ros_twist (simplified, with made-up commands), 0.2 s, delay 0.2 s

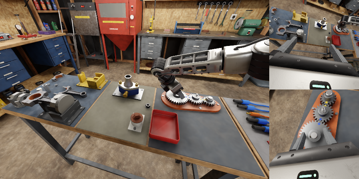R 511 -303 52, 8 -64 -77, -99 -12 0, 59. L 299 259 327, 67 -43 -61, -47 -88 10, 110. Base. Head -9 37. Camera 126 -13 394, 79 -12 -60, -15 -99 0

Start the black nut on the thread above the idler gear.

right_twist: {linear: {x: -0.005, y: 0.092, z: 0.068}, angular: {x: 0.37, y: 0.05, z: 0.78}}
right_gripper: {position: 0.059}
left_twist: {linear: {x: 0.000, y: 0.000, z: 0.000}, angular: {x: 0.00, y: 0.00, z: 0.00}}
left_gripper: {position: 0.110}
cmd_vel: {linear: {x: 0.000, y: 0.000}, angular: {z: 0.00}}
head: {pan: 0.00, tilt: 0.00}
